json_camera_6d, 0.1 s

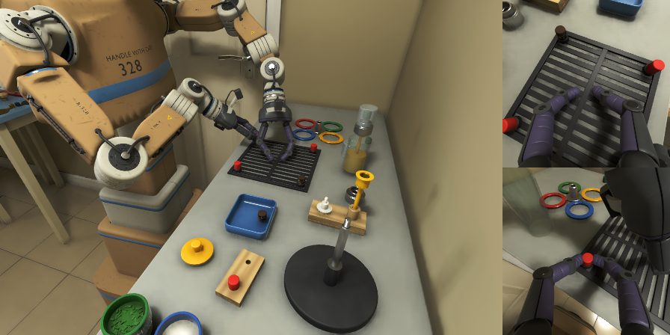R 20 -99 805, 79 40 46, 18 56 -81, 9, tips 0 -11 144, 0 15 145. L 71 -30 718, 4 100 -5, -100 4 -6, 17, tips 0 17 145, 0 -17 146. Camera 398, 0 -83 -56
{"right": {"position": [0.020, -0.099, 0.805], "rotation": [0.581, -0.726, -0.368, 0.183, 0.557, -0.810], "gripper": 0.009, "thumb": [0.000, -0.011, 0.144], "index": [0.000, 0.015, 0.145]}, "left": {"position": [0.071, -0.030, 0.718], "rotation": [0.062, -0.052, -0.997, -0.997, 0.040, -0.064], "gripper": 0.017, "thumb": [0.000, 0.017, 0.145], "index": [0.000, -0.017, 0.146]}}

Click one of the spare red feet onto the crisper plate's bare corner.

{"right": {"position": [0.020, -0.097, 0.806], "rotation": [0.594, -0.721, -0.358, 0.183, 0.553, -0.813], "gripper": 0.000, "thumb": [0.000, 0.027, 0.115], "index": [0.000, -0.039, 0.096]}, "left": {"position": [0.071, -0.027, 0.720], "rotation": [0.062, -0.047, -0.997, -0.997, 0.039, -0.064], "gripper": 0.027, "thumb": [0.000, 0.022, 0.147], "index": [0.000, -0.021, 0.147]}}
